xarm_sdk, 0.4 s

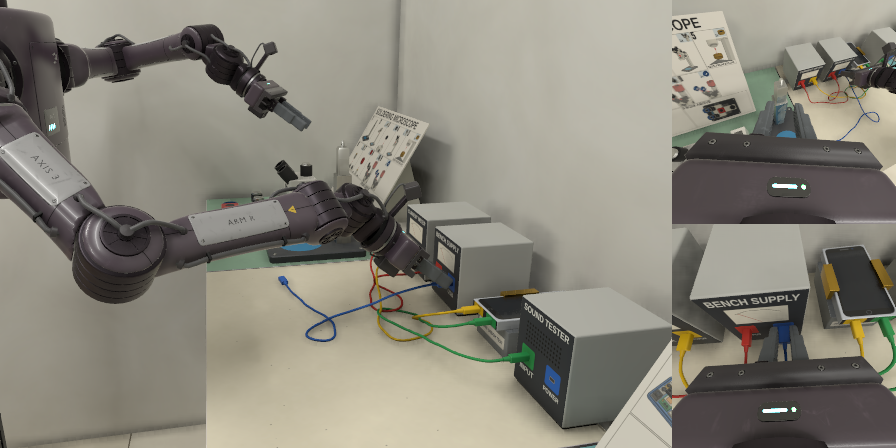R 748 -178 62, 79 0 -62, 0 -100 0, 16. L 576 203 278, 74 -35 -57, -42 -91 0, 28. Base. Camera 381 -1011 433, 21 93 -30, 98 -22 0
right.set_servo_cartesian([747.7, -178.0, 62.3, 179.9, -52.0, -0.1])
right.set_gripper_position(121)
left.set_servo_cartesian([575.8, 203.2, 277.8, 179.8, -55.2, -24.7])
left.set_gripper_position(214)
base.move(0.0, 0.0, 0.0)

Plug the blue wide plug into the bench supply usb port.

right.set_servo_cartesian([747.0, -177.9, 63.3, 179.8, -52.0, -0.6])
right.set_gripper_position(222)
left.set_servo_cartesian([575.4, 203.5, 278.0, 179.8, -55.2, -24.6])
base.move(-0.4, 0.0, 0.0)
